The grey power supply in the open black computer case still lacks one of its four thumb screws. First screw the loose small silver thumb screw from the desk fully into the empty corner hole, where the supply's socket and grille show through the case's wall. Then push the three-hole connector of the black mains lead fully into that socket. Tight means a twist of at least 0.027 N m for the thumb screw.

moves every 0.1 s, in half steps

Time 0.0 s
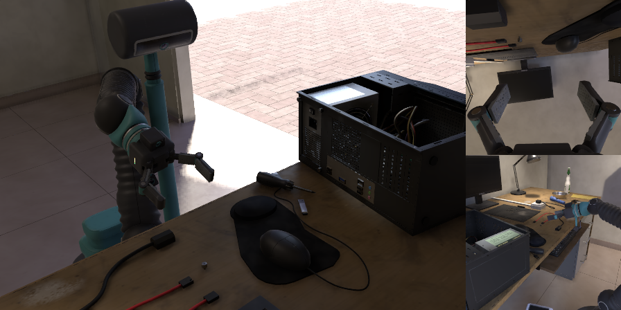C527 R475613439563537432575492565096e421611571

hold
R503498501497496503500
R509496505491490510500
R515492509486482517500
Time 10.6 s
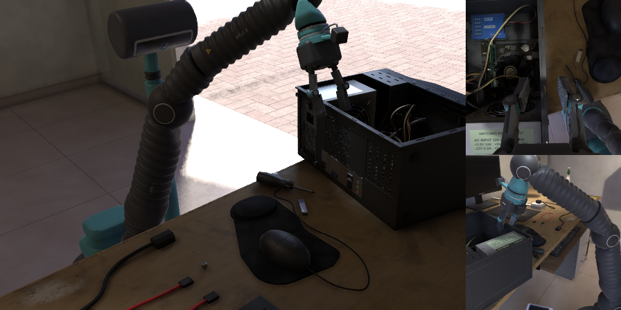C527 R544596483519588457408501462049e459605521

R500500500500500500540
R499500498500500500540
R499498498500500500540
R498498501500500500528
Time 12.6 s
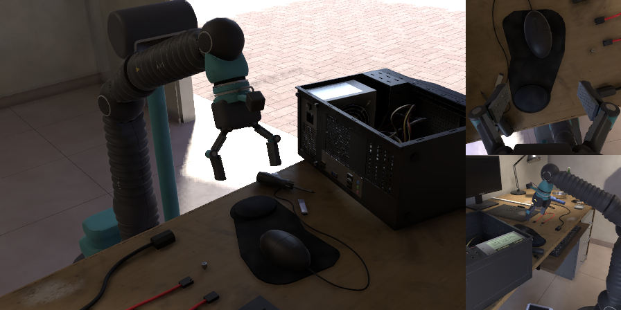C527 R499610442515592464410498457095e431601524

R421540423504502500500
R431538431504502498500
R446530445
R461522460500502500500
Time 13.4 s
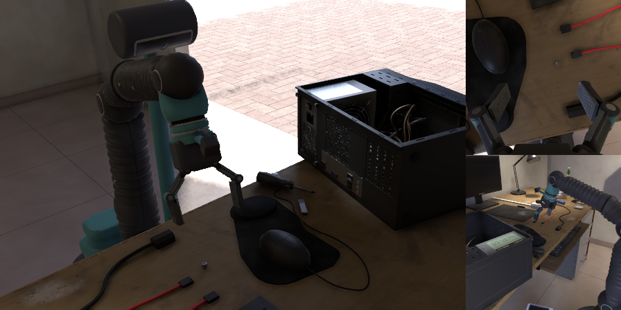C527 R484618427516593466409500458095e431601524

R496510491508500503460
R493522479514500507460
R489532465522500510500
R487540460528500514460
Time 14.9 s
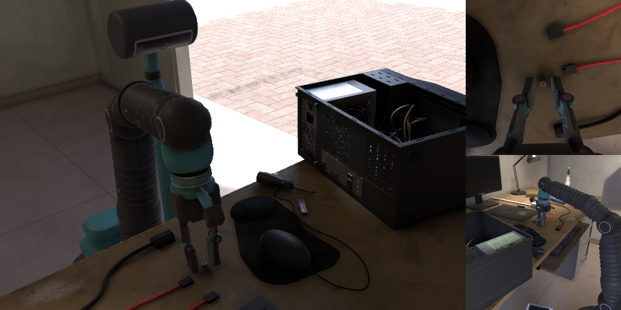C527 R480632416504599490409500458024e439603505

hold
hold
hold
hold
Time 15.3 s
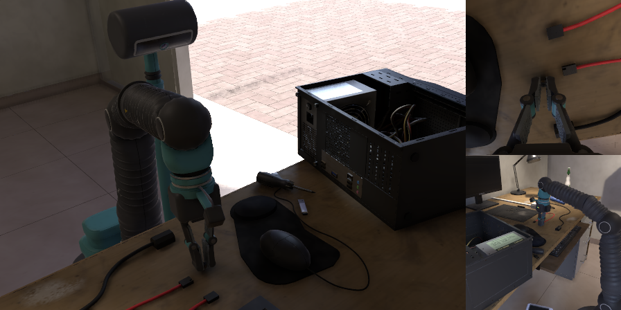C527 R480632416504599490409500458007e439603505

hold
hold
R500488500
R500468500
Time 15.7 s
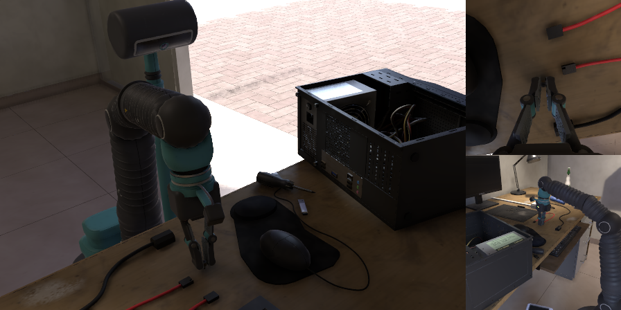C527 R480631416504599490409500458007e439603505

R506452513502496495500
R514444538508490483500
R523450564512482471500
R530462585514478461500
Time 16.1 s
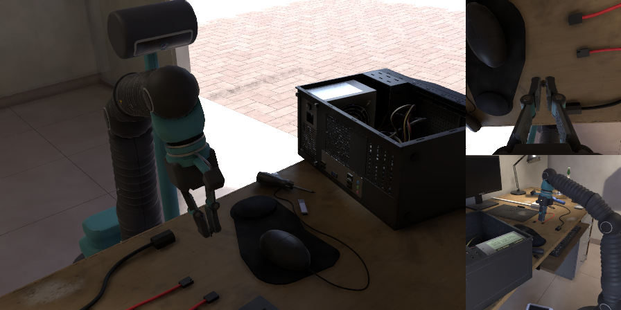C527 R484620426519598497415515450007e438603507

R534474601517476454500
R537480606520478450500
R538484608522482449500
R536488609524484450500
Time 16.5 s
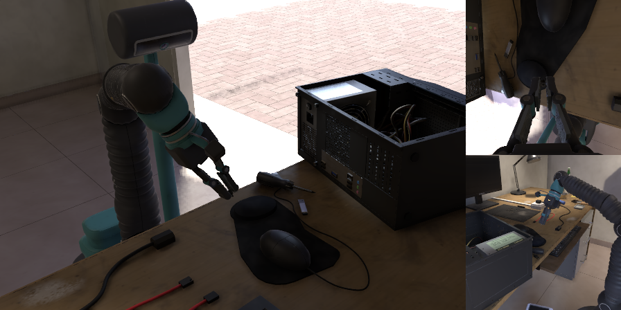C527 R492616448551585515434549444007e431601522

R537494611526488450500
R539500612528492449500
R538504614529498451500
R538510614530502452500
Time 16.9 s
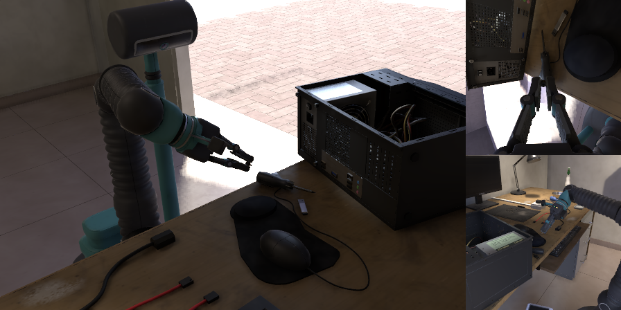C527 R500616472576557532459579454007e424602540

R537516612531504456500
R537520611534508457500
R534526610535512461500
R534532610536514463500
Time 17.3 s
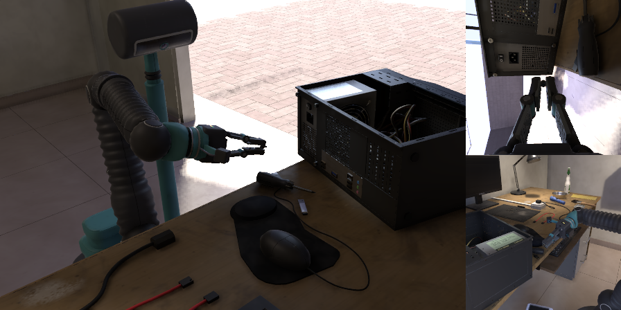C527 R506620492589528536481595474007e414607559

R534536601534516468500
R533538588532516473500
R534540564525514483500
R542540532516508491500
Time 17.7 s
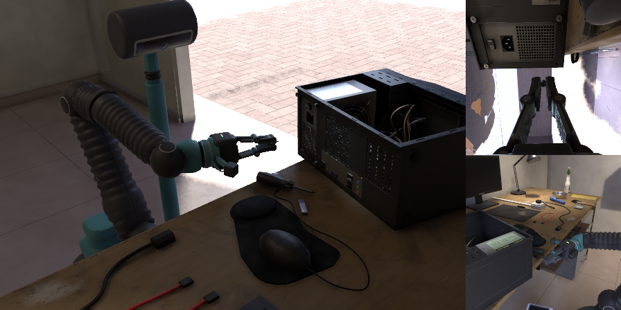C527 R515628512596501529499600498007e395614565

R544536507507504497500
R540530496
R524518494
R511510495
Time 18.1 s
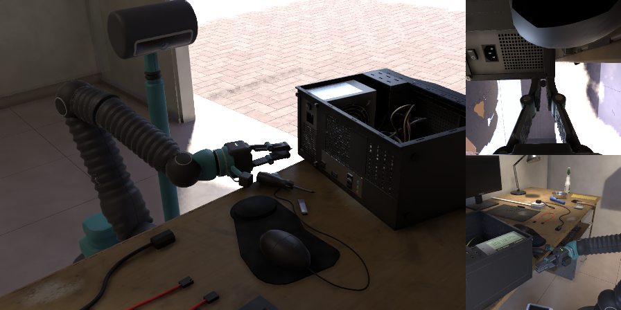C527 R522633511596500528500600500007e395611556

hold
hold
hold
R512504503
R525506507
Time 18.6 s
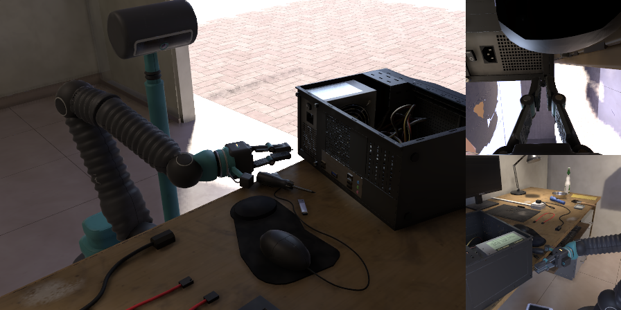C527 R523633511596500528500600500007e395611555

R524504505
R515502504
R510500502
R508500503504500500500
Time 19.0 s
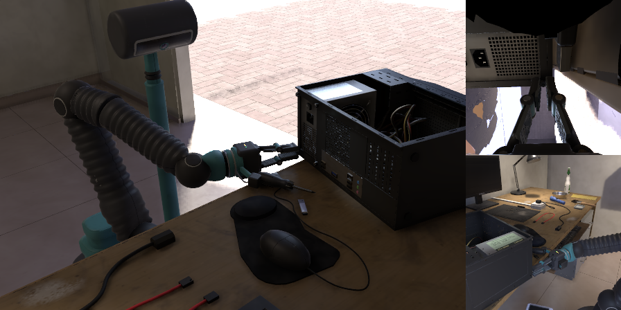C527 R527634512596500528500600500007e396609551

R505500502524500509500
R503498501545500518500
R503498501555500522500
R503500501558500523500
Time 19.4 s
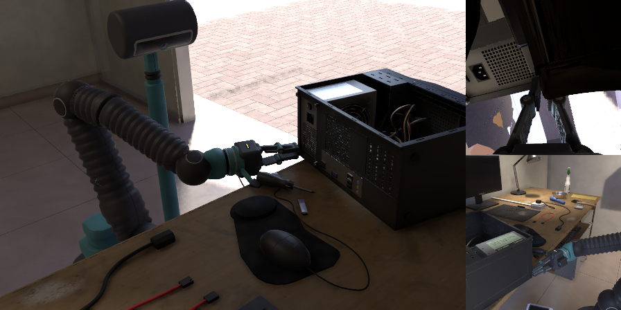C527 R527634512596503528491597521007e395609551

R503500501558500523500
R503500501557500521500
R503500501558500523500
R503500501558500523500
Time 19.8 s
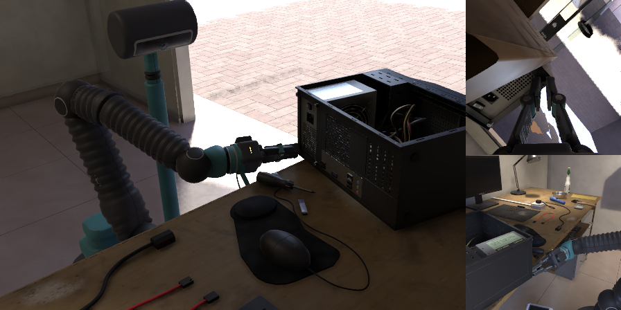C527 R527634512595507531474574562007e396609551

R503500501558500523500
R503500501558500523500
R503500501558500523500
R503500501558500523500
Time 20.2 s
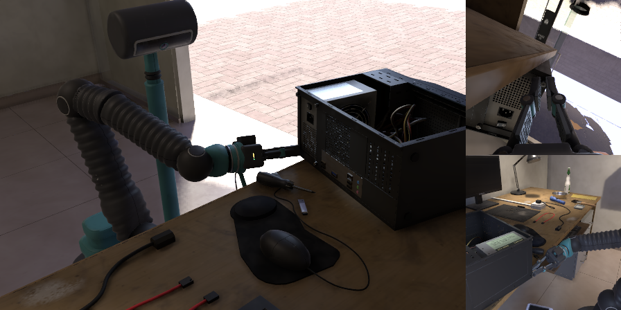C527 R527634512593510534465538586007e398608550

R503500501558500523500
R503500501553500521500
R503500501534500514500
hold
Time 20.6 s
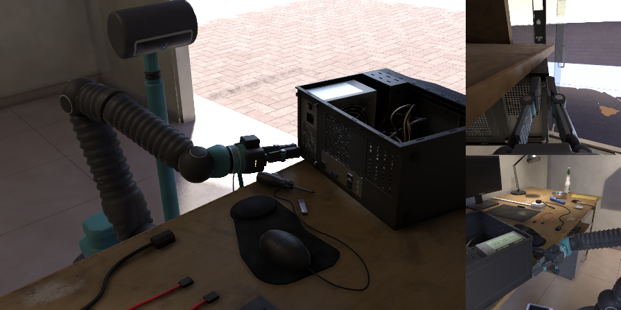C527 R527634512592510538462503592007e400608550

R500500500
R497500499
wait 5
R497500499500500500510
R497500499500500500508
hold
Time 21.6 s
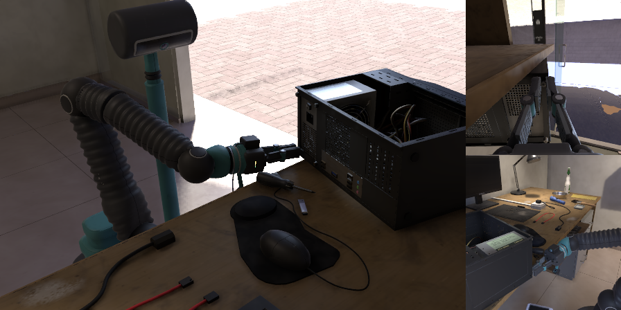C527 R527634512592510538462500592007e401608550

hold
hold
hold
R500500500480500493500
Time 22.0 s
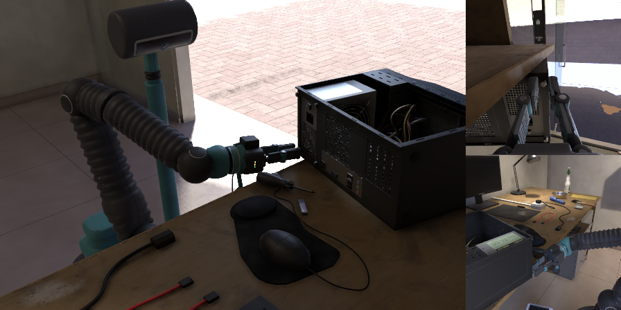C527 R527634512592510538462500592015e400608550

R501500502445500478500
R501500502418500466500
R501500502407500461500
R501502502405500462500
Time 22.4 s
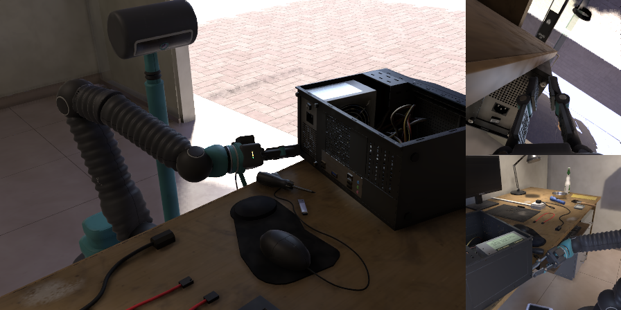C527 R527634512594508532470561573015e397609551

R501500502405500462500
R500500500405500462500
R498500501405500462500
R500502500405500462500
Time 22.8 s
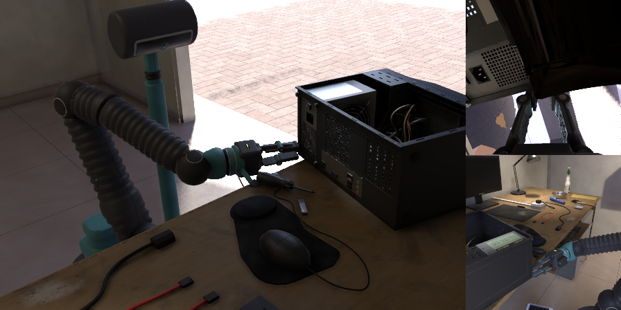C527 R527634513596502529493599516015e395609551

R501502502407500461500
R503502501407500461500
R502500499405500462500
R502500499405500462500
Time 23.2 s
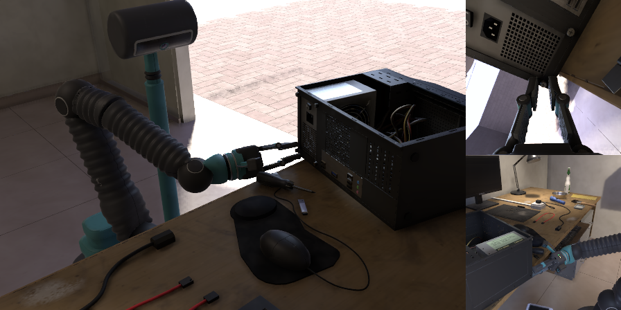C527 R527634513595495530520584450015e397609550

R500500500405500462500
R502500499407500461500
R502500499407500461500
R502502499426500469500
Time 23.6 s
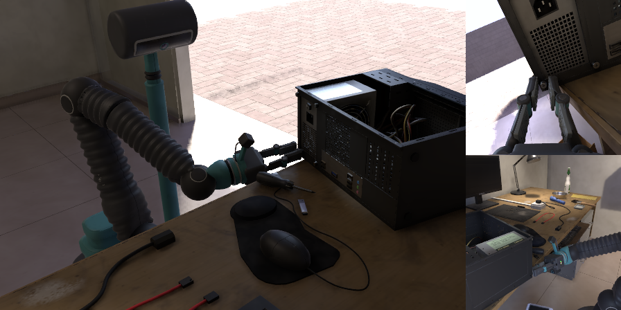C527 R528634513593490534536535413015e401607548

R500500500462500483500
R500500500489500496500
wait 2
R500500500500500500485
hold
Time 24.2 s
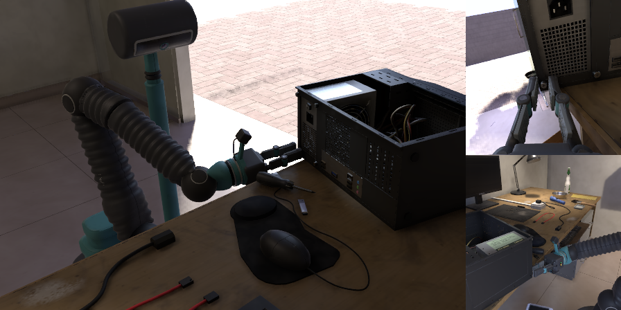C527 R528634513593489536538517409015e403606547

hold
hold
hold
hold
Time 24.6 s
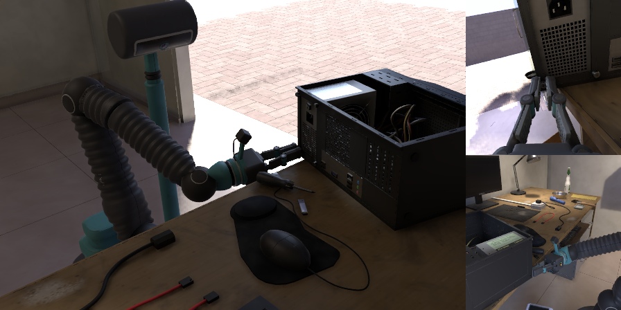C527 R528635513593489536538517409008e403606547

hold
hold
R500500500519500509500
R500500500553500523500
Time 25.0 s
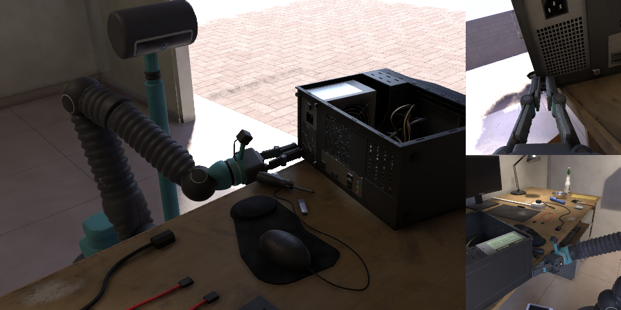C527 R528634513593490535536528411007e402606547

R500500500577498532500
R498500501584498534500
R498500501585500535500
R498498501585500535500
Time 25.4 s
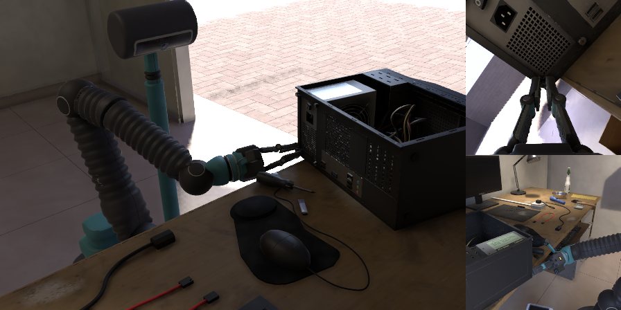C527 R528634513595495530522581446007e398608549

R498498501587500535500
R500498500587500535500
R500498500587500535500
R500498500584500534500
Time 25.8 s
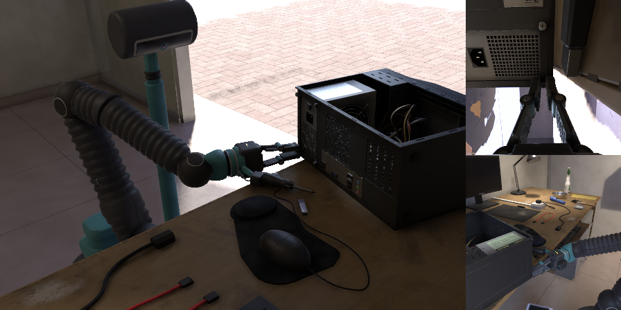C527 R528634513596501529497600505007e396609550

R500498500584500534500
R499498498587500535500
R499498498587500535500
R499498498587502535500
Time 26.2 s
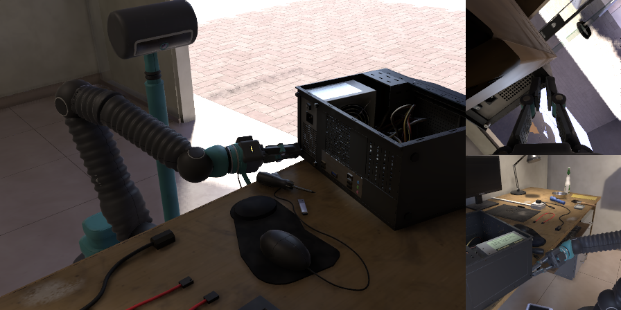C527 R528634513595508531474574562007e397609550

R500498500587502535500
R500498500587500535500
R500498500587500535500
R501498497587500535500
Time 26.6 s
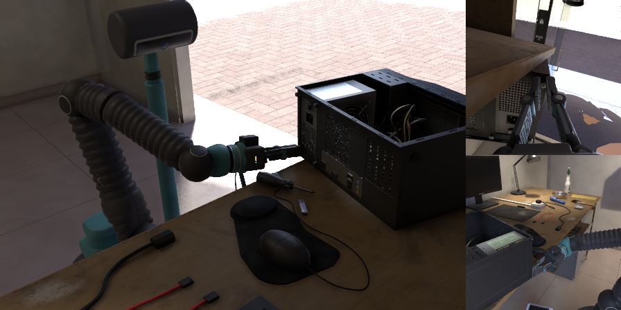C527 R528634513592511537462515591007e399608550

R501498497566500526500
R500498500533500512500
R500498500
hold
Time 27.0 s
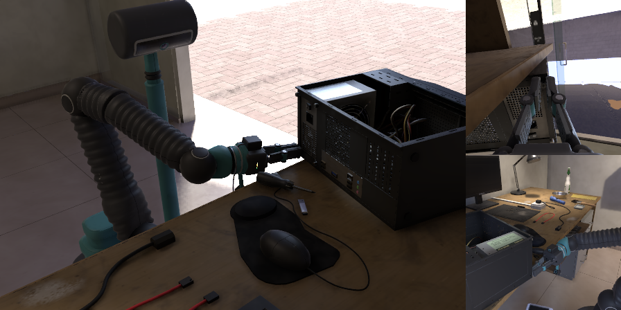C527 R528634512591510539461491592007e401607549

R500498500500500500500
hold
hold
R500500500
hold
hold
hold
R500500500500500500510
R500500500500500500508
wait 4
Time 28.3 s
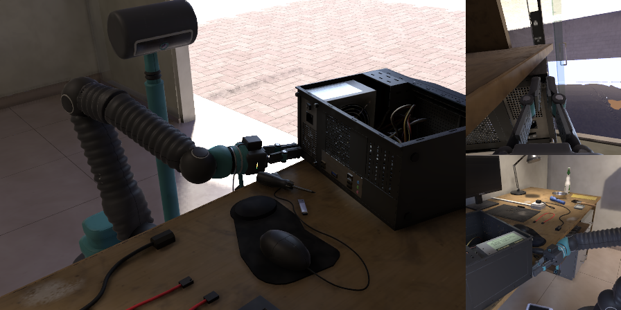C527 R528634512591510539461491592007e401607549

hold
hold
R500500500497500499500
R500500500468500487500
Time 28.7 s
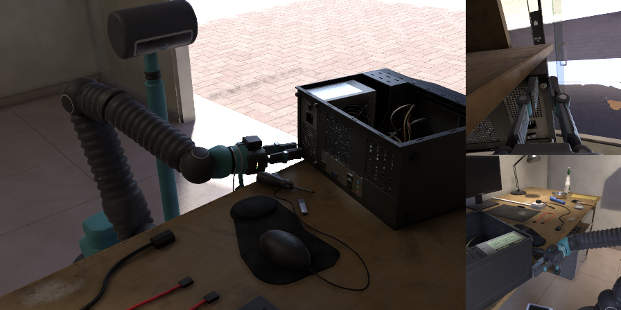C527 R528634512591510539461494592016e401607549

R500498500431500471500
R498498501410500462500
R498500501405500460500
R499500503403500461500
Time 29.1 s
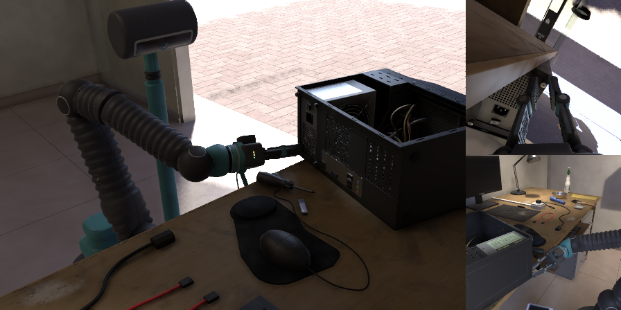C527 R528634513594508533469560574016e398608550

R500500500403502461500
R500500500403500461500
R498502501403500461500
R498502501405500460500
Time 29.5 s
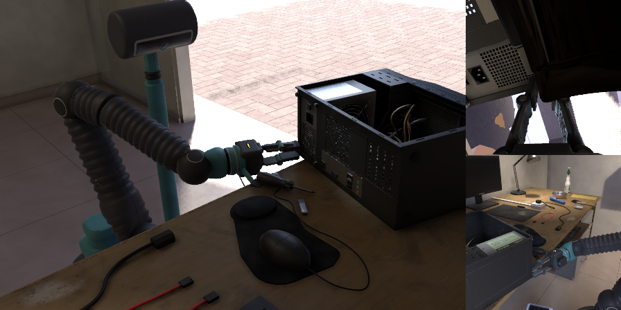C527 R527634513596502529493599515016e396609550

R500502500405500460500
R502502499403500461500
R500500500402500459500
R499502498402500459500
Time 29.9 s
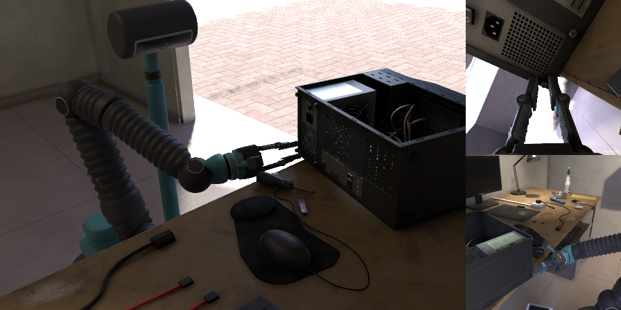C527 R527634513595495530518587455016e397608549

R499502498403500461500
R500500500405500460500
R500500500407498461500
R502500499434500474500
